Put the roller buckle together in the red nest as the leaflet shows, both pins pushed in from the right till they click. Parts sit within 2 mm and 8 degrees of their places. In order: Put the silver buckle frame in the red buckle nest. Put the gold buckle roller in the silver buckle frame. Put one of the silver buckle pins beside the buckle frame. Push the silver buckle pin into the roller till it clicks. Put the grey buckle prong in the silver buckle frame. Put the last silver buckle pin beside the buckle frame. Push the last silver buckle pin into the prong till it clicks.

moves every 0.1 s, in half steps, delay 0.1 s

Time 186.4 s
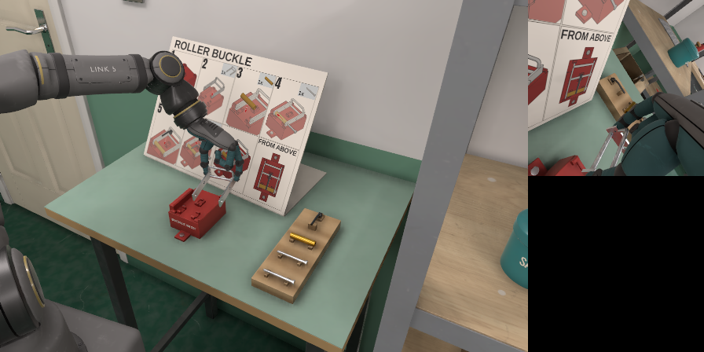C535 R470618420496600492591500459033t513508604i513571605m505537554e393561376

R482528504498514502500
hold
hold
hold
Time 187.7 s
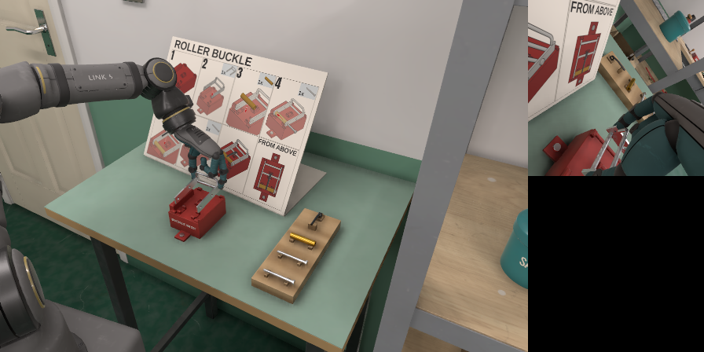C535 R467623421495599491587500451033t513508604i513571605m505537554e393564378

R500518500
R500516500
R498512498502502498500
R496506498
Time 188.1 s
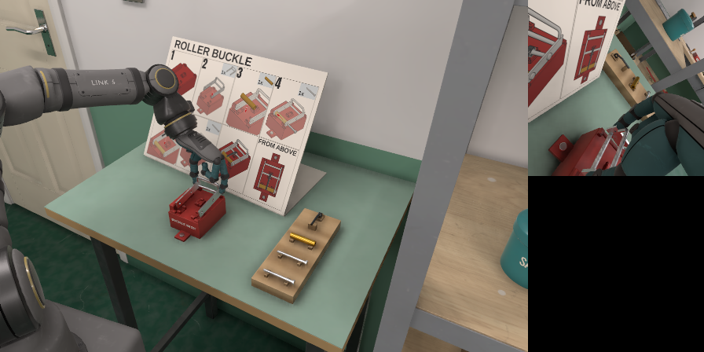C535 R467627421495599491587500451033t513508604i513571605m505537554e393565379

R494502495502500498500
R494500495
R498502496498500502500
R500506498493500505500
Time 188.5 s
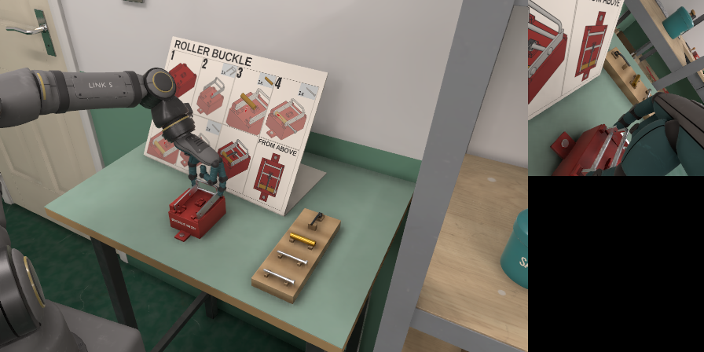C535 R466627420496600492587500451033t513508604i513571605m505537554e392565378

R502508500489500507500
R502510502487500507500t503530493i503470493m500501499
R503516506t505527493i504473493
hold
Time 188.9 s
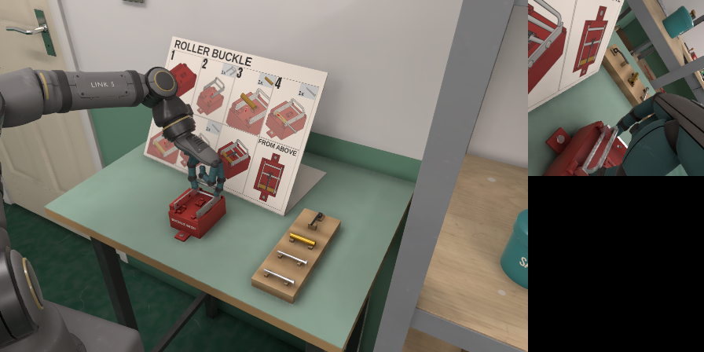C535 R466627419493599486587500450025t510513604i512565605m505538553e394566380

hold
hold
R503514508t505525495i503476495
Rt504515499i501487500m500499501
Rt504501502i501502502m500499504
